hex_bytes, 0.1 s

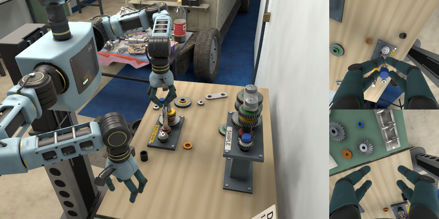R -142 663 516, 0 100 0, -84 0 54, 57, tips 19 -36 131, 19 36 131, -19 37 131, -19 -37 131. L -35 607 859, 0 100 1, -99 0 -17, 0, tips 18 10 128, 19 -7 127, -19 -18 131, -19 18 131. Base. Camera 828, -3 60 80, 100 5 0

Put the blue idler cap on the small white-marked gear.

8008008008008008007CF80080080080080080080080080080080080080380492B800800800FFF800800800800800800800800800800800800800800800
